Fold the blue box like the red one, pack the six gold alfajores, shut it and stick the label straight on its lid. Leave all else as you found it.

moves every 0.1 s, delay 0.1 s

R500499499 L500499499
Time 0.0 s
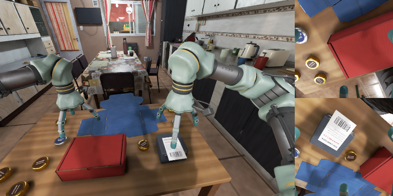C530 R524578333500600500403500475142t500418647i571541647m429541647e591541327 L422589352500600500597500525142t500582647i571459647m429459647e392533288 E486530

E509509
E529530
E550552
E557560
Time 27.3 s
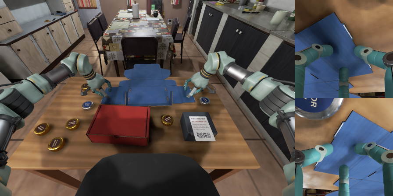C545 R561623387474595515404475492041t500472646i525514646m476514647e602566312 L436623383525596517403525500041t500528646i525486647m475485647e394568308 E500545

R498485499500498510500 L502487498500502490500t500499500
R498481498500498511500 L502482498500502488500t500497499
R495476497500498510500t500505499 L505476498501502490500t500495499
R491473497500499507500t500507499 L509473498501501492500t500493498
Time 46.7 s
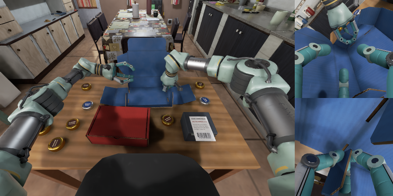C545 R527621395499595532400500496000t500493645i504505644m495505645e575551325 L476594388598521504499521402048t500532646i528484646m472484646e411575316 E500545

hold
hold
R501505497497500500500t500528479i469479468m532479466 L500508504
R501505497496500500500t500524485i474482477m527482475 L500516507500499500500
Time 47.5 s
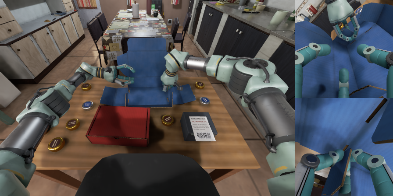C545 R527622394498596528400500495000t500492646i505505645m495505646e574552325 L476599390598519505501520402048t500532646i528484646m472484646e415577317 E500545

R499503497495500500500t500514493i486490490m515489489 L501508486m498501500
R500501498496500500500t500513493i487490491m514490490 L501508486m497502500
R500500498497500500500t500513493 L501507489m495503501
R500498499t500513493i488491491m513491491 Lm494503501
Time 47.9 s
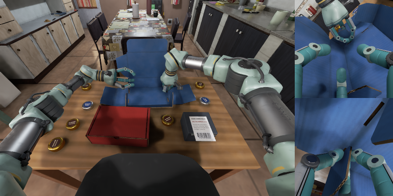C545 R527623394499597523400500495000t500491646i505505645m495505646e571552325 L476601386598519506501521402047t500532646i528484646m477481646e409581313 E500545

Ri488491492 Lm493503501
Rt500512494m512491492 Lm492503501
Lm491503501
Lm490504501
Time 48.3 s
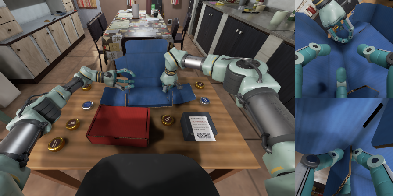C545 R527623394499598521400500495000t500491646i506505646m495505646e570552326 L476602385598520506501521402047t500532646i528484646m477481646e407581312 E500545

Ri489491492 Lm490504501
R501499499 Lm489504501
R502499500 Lm488505501
Lm488504501
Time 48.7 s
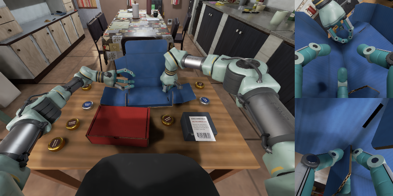C545 R527623394499598521400500495000t500491647i506505646m495505646e570552326 L476601385598520506501521402047t500532646i528484646m475483646e407581312 E500545

Lm488503501
Lm488503501
Rm511491492
Lm488502500
Rt500506497i494496496m506495496
R500499500500499500500t500499500i499500500m501500500
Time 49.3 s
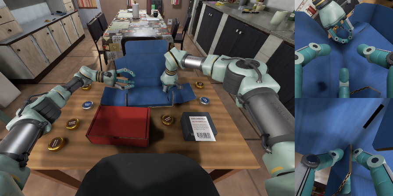C545 R527623394499598521400500495000t500491647i506505646m495505646e570552326 L476601385598520506501521402048t500532646i528484646m473485647e407581313 E500545

R499499501500498500500t500498500i501501500m499501500
R499499502t500497500i502501500m498501500
R499499502500498500500t500500499i500500499m500500499 Lm489500501
R499499502t500499499i501500499m499500499 Lm489499501
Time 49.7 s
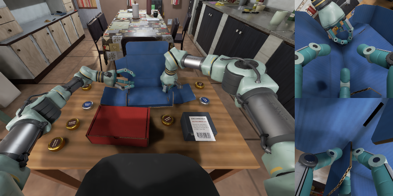C545 R527623395499598521400500493005t500488647i508507646m493507646e569553326 L476601385598520506501521402048t500532646i528484646m472487646e407581313 E500545

R499494495t500495500i506503500m494503500 Lm489498501
R500484484500499500500t500493500m493503500 L500504498499500500500m490498501
R501474474t500493500i508503501m492503501 Lm490497501
R502470468t500496500m494502501
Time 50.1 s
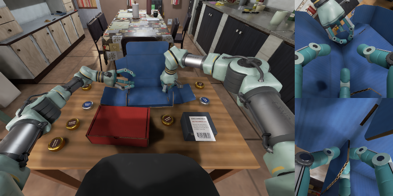C545 R527620392499598521400500491016t500483647i513509646m488509646e570551326 L476601385598520506501521402048t500532646i528484646m471486647e407581312 E500545

R502470467t500496500i505502500m494502500 Lm490496500
R502473466 Lm490497500
R502484466i503501500m497501500e521484491 Lm490497500
R502500467t500499500e518494493 Lm490497501
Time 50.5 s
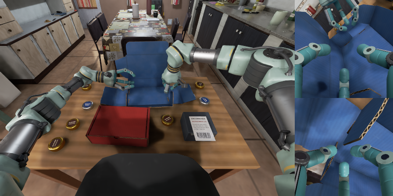C545 R527610381498598522400500491027t500478647i518511646m482511646e580543323 L476601385598520506501521402048t500532646i528484646m472485646e407581313 E500545

R502510474
R501510485
Lm490497501
hold
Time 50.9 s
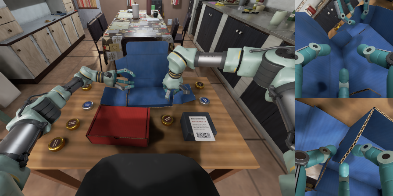C545 R528613373498598522400500491029t500478647i519511646m481511646e585542321 L476601385598520506501521402049t500532646i528484646m472484647e407581313 E500545

Rt500505500i496498500m504498500
hold
Rt500505500m504498500 Lm489499501
Rt500505500i496498500m504497500
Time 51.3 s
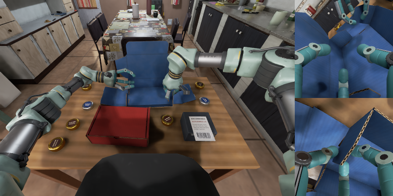C545 R528613373499598521400500491021t500482647i516509646m484510647e586542321 L476601385598520506501521402049t500532646i528484646m472483647e407581313 E500545

Rt500505500i496498500m504497500
Rt500505500i496498500m504497500
Rt500505500i496498500m505498500
Rt500505500i496498500m505498500 Lm490500501
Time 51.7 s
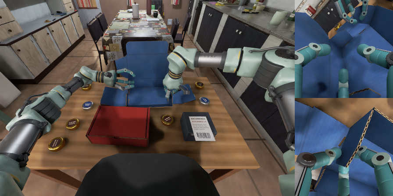C545 R528613373498598521400500491011t500487647i512507646m488507647e586542321 L476601385598520506501521402049t500532646i528484646m472483647e407581313 E500545

Rt500505500i496498500m505498500
Rt500500499i496497500m505497499
Rt500499499i500499500m505496499
Rt500509496i492495496m508494495
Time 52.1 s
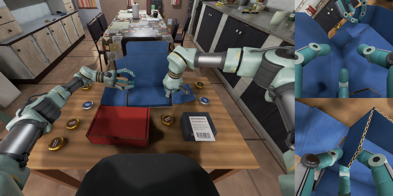C545 R528613373498598521400500491005t500489647i509506647m492506647e586542321 L476601385598520506501521402049t500532646i528484646m472483647e407581313 E500545

Rt500522488i478487483m522486482
Rt500532478i466481467m533480466 Lm490500500
R501499500t500533475i465479463m535478461
R502501500499500500500m534477462 Lm490501500
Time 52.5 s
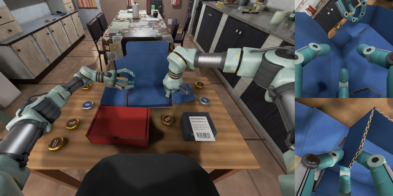C545 R528613373499598521400500491000t500492646i506505645m496505645e585542321 L476601385598520506501521402049t500532646i528484646m472484647e407581313 E500545

R503502502497500500500m533477463
R503504505495500500500
R501507509493500500500t500531477 Lm490499501
R500510513490500499500
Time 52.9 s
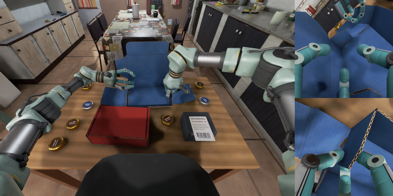C545 R529614374499598518400500491000t500493646i506505645m496505645e585542321 L476601385598520506501521402048t500532646i528484646m472485646e407581313 E500545

R500514515487500499500t500531476m534478463
R500517516486500499500i467479465
R500520514486500499500 Lm490498501
R500522512486500498500
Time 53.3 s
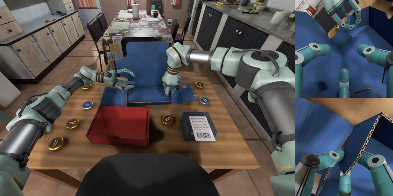C545 R528618380500600503400500492000t500493645i505505644m496505645e576545325 L476602385598520506501521402048t500532646i528484646m472485647e407581313 E500545

R500519508488500499500 L500505498502500500500
R500514504 L500507495509501500500
L499509493514501500500m491498500
L500510492517502500500
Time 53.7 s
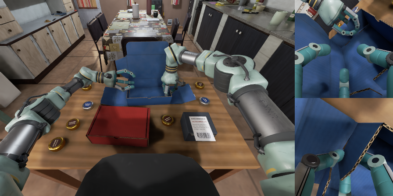C545 R528622382501599489400500492000t500493645i505505644m496506645e562550327 L476602385598520507501527404049t500532646i528484646m472484647e407582312 E500545

L500511492518502500500
L499511492518502500500
R501504498t500517490i481488485m520487484 L499510493515502500500
Rt500501500i499500500m501500500 Lm490500501
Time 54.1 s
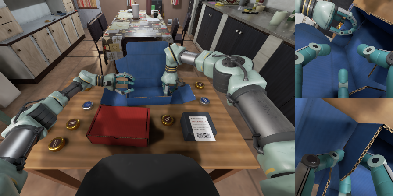C545 R528622382501599490400500492000t500493645i505505644m496506645e561551327 L476604382598519509499548412049t500531646i528484646m471482647e403586309 E500545

R500502498t500499500i501501500m499501500
R500500498t500498500i502500500m499501500 Lt500505501m495502500
R500499499t500500499i499499499m500499499 Lm496503500
R500498500t500499499i500499499m500499499 Lt500507501
Rt500497499i501500499m498501499 Lt500508502m497504501
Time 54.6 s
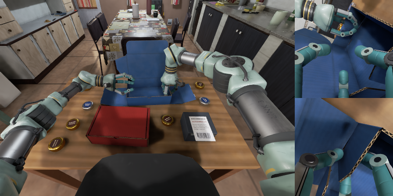C545 R528623382501599490400500492004t500490646i508507645m494508646e561551327 L476604382598519509498552415049t500528646i528484646m468481647e403586308 E500545

Rt500497499 Lt500508502m498504500
Rm498501500 Lt500508502m499504500
Rt500499501i502500501m497501501 Lt500508502m500504500
Rt500499501i503501501m496500501 Lt500508501m501504499
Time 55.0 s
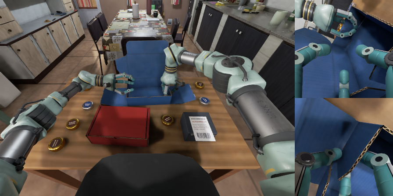C545 R528623382501599490400500492007t500487645i508507644m492508645e561551327 L476604382598519508497552415050t500530647i528484646m468482647e403586308 E500545

Rt500498501i504501502m496500501 Lt500508501m501504500
R501491498502500500500t500496501i505502502m495501501 Lm501503500
R501477497506500500500i505501501 Lm501503500
R502463496509500501500t500495500i506502500m495502500 Lt500509501
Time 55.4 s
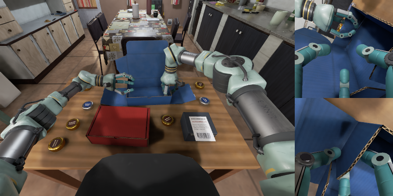C545 R528622382501600490400500492014t500485646i512508646m488508646e561551327 L476604382598519508497552414048t500531647i528484646m470484647e403586308 E500545

R502457495511499501500t500496500i504502500
R505459496511499501500t500495500i505503500m495502500 Lm500501499
R508464497510498501500t500496500
R512471499509496501500t500495500i505503500m495503500
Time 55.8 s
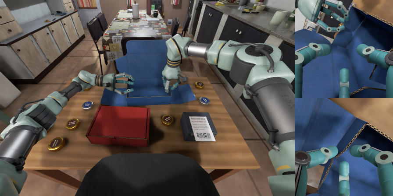C545 R528609382500600503400500491025t500479646i518510646m483510646e571541325 L476604382598519508497552414048t500532647i528484646m472485647e403586308 E500545

R517477500509494501500m496502500
R521484501509492500500t500495500i505503500m495503500 Lt500509500m499501500
R525489502508491500500i503502500
R527492502508490500500t500495500i504503500m495502500 Lm498500500
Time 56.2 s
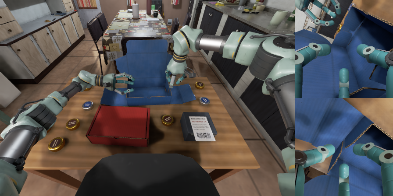C545 R533600382498599514401501485036t500474646i523513646m478513647e581535321 L476604382598519508497551414048t500532647i528484646m473485646e403586308 E500545

R528493502508490500500i503502500 Lm498500501
R528494502508490500500t500495500i505503500m495503500
R527495502508490500500m497502500 Lt500501500i497502499m502502499
R525497501508490500500t500495500i505502500m496503500 Lt500496499i492504498m508505497
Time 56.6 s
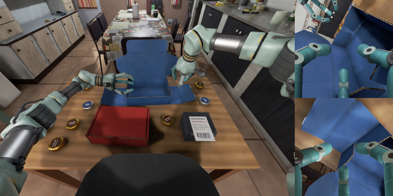C545 R543598384496597523404503473046t500469646i527516646m473515647e592534317 L476604382598519508497551414049t500533646i528484646m472483647e403586308 E500545

R524499500508490499500m497502500 Lt500492498i489506496m512507496
R522501498508490499500t500495500i504502500m495503500 Lt500496499i493504498m507506498
R521503497508490499500 Lt500501501i499501500m500502500
R519505495508490499500t500495500i504503500m495503500 Lt500505502i504498502m495499502
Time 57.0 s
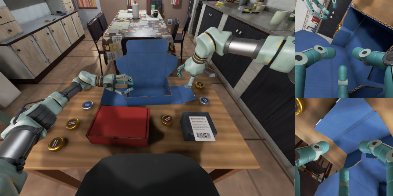C545 R551598384493595532408506462057t500464646i532518646m469518647e601536312 L476605382598519508497552414028t500523643i519489643m482488643e403586308 E500545

R518508493507490499500m497502500 Lt500507502i505497502m494499502
R516510492507490499500t500495500i505503500m496502500 Li505497502m494499502
R514513491507491499500 Lt500506502m494499501
R513515490508491498500t500495500i505503500m495503500 Lt500506502i503499501
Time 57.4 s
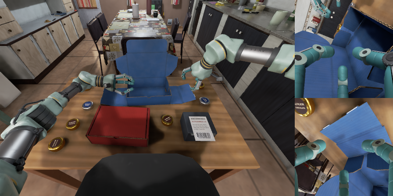C545 R558600383490591539413511452067t500458646i536521646m464521647e610539307 L476605382598519508497552415035t500525644i523487645m480486645e402586308 E500545

R511518488508491498500 Li502499500m495500501
R510519487508491498500t500495500i505503500m495503500 Lt500505501m495500501
R509521485507491498500 Lt500505501
R506517488506493498500i502501500 Lm495500501
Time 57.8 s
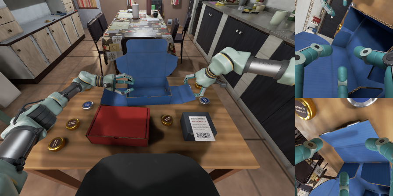C545 R562606380487587547419518444078t500453646i541524646m459524647e617544301 L476604382598519508497552415039t500526645i526485646m478484645e402586308 E500545

R503511492
hold
R500500499500499500500
hold
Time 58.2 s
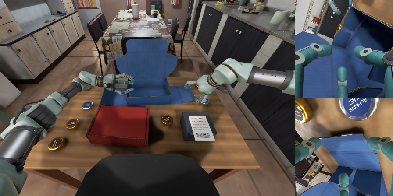C545 R564611377485585551423522440082t500451646i542525646m457525647e621547298 L476604382598519509497552415040t500527646i526485646m478484646e402586308 E500545

hold
hold
R499508500500501500500t500499500i501501500m499501500 Lt500505501i501499501
R499516501500502499500t500498500i502501500m498501500e495506506
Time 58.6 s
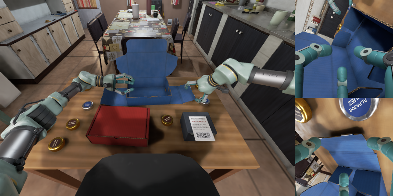C545 R564611377485585550424522439082t500451646i542525646m457525647e621547298 L476604382598519509497552415040t500527646i526485646m478484646e402586308 E500545

R499520504e493507508
R498516509t500498500i502501500
R498509513500501500500
R498503516m499501500
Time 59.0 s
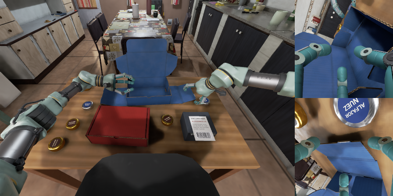C545 R564617378486585550423523441086t500449646i544526646m456526647e619549300 L476604382598519509497552415041t500527646i527484647m478484646e402586308 E500545

R498499517t500499500
R497497516t500498500i502501500m498501500
R492491512501499500500
R486485506501498500500t500497500i503501500m497501500
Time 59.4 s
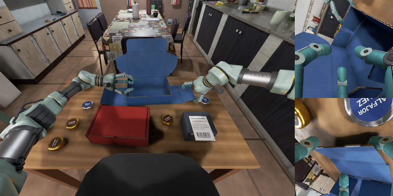C545 R563617384486585550422522441089t500448646i546526646m455526647e616550303 L476604382598519509497552415041t500527646i527484647m478484646e402586308 E500545

R481482503501496500500i502501500m498501500
R479483501500495500500t500497500i503502500m497502500
R477486501500494500500i501502500
R477486501501494500500t500497500i501503500m497502500
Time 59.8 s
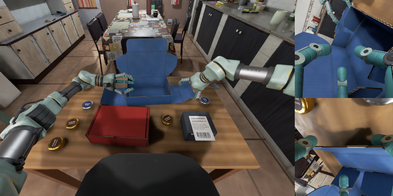C545 R558613386484585550425523438095t500445646i550527646m452527647e613548305 L476604382598519509497552415042t500527646i527484647m478483646e402586308 E500545

R477485500501493499500m498501500
R477482500502492499500
R477480499502493498500i497502501
R476477498502494499500i496502501e489486507
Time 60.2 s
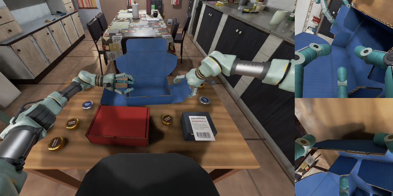C545 R550608386481585550431524432102t500442647i554529646m450529647e610545308 L476604382598519509497552415042t500527646i527484647m478483646e402586308 E500545

R474475497502497500500i494502501
R472474497502501503500i493502501
R470477499499506507500i492502501
R468480501496510511500t500502500i493501500m501499500
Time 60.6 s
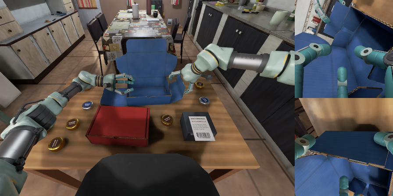C545 R542600385479584551434526430102t500442647i554529646m450529647e607540309 L476604382598519509497552415042t500527646i527484647m478483646e402586308 E500545

R471489503490513514500t500503500i494499500m505497500
R475496504486516515500t500511500i486493500m515491499
R481504505483517515500t500522498i473485496m528484495
R484508505481517514500t500525496i469483493m530483492
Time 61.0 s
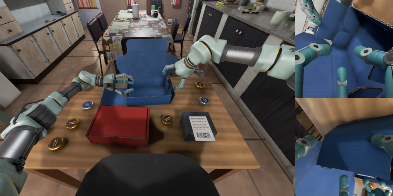C545 R532595386474585546422510438090t500446647i547526647m455526647e601540313 L476604382598519508497552415042t500527646i527484647m478483646e402586308 E500545

R485511504480517513500t500494500i506506500m491505501
R487516504478517512500t500492502i512511504m489505503
R488519504478517508500t500486502i522521504m481507502
R488520503479517505500t500499500i514514501m495501500
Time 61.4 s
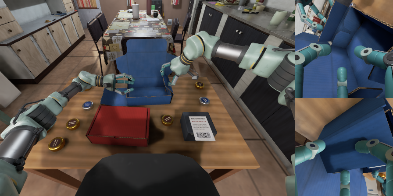C545 R527598387468590530412483456069t500455646i534517645m462523647e594543318 L476604382598519509498552415042t500527646i527484647m477483646e403586309 E500545

R488520502481516500500t500499500i513513501m500500499
R489522502482515497500t500503500i503505501m504498500
R492522503484513493500i497498500m505498500
R495521503486511491500i497496500
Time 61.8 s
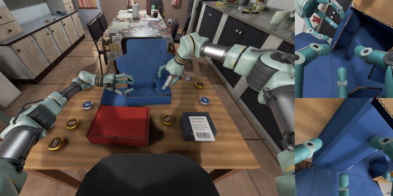C545 R523605388470594514406473479084t500453647i546528647m457524646e582546323 L476604382598519509498552415042t500527646i527484647m478483646e402586308 E500545

R498514502491507492500i497496500
Ri496496500
R501502500
Ri499499500m501499500
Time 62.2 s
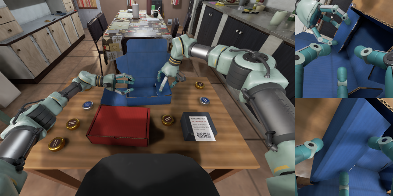C545 R522611389479598503403479492078t500455647i543525646m461523647e570547326 L476604382598519509498552415042t500527646i527484647m478484646e403586308 E500545

Rt500505499i495497500m506496499
Rt500509499i489494499m511493498
Rt500511498i485491498m513492497
Rt500496501i498498501m495503501
